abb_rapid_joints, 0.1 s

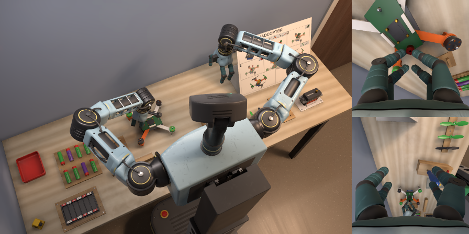R joints 103 68 -92 115 -81 98 47, 424 -282 269, 0 0 -100, -100 1 0, 85, tips 19 -51 131, 19 50 131, -19 51 131, -19 -50 131. L joints 95 26 -119 102 -100 70 -139, 447 108 69, 10 14 -98, -79 61 1, 11, tips 19 10 131, 19 -17 133, -19 -10 131, -19 10 131. Torso joints 729. Base. Camera -276 320 1477, 42 -24 -88, -44 -90 3
T_ROB_R: MoveAbsJ [103.3,68.5,-91.5,114.6,-81.0,97.7,47.1], vmax, fine, tool0;
T_ROB_R: g_MoveTo 85.3;
T_ROB_R: Set_thumb [18.6,-51.1,131.0];
T_ROB_R: Set_index [18.6,50.5,131.2];
T_ROB_R: Set_middle [-18.6,50.6,131.4];
T_ROB_R: Set_ring [-18.6,-50.4,131.2];
T_ROB_L: MoveAbsJ [94.8,25.8,-118.7,102.3,-99.7,69.7,-138.6], vmax, fine, tool0;
T_ROB_L: g_MoveTo 11.0;
T_ROB_L: Set_thumb [19.0,10.5,130.6];
T_ROB_L: Set_index [18.6,-16.8,133.0];
T_ROB_L: Set_middle [-18.6,-10.2,131.3];
T_ROB_L: Set_ring [-18.6,10.1,130.9];
Set_torso [728.6];
Set_base [0.0,0.0,0.0];

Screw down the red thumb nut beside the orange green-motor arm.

T_ROB_R: MoveAbsJ [103.3,68.5,-91.5,114.6,-81.0,97.6,47.2], vmax, fine, tool0;
T_ROB_R: g_MoveTo 85.2;
T_ROB_R: Set_thumb [18.6,-50.9,131.1];
T_ROB_R: Set_index [18.6,51.3,131.1];
T_ROB_R: Set_middle [-18.6,50.4,131.4];
T_ROB_R: Set_ring [-18.6,-50.6,131.2];
T_ROB_L: MoveAbsJ [94.9,25.7,-118.7,102.3,-99.7,69.8,-138.5], vmax, fine, tool0;
T_ROB_L: g_MoveTo 19.2;
T_ROB_L: Set_thumb [18.0,18.5,130.6];
T_ROB_L: Set_index [18.6,-16.8,131.0];
T_ROB_L: Set_middle [-18.6,-16.2,131.3];
T_ROB_L: Set_ring [-18.6,16.1,130.9];
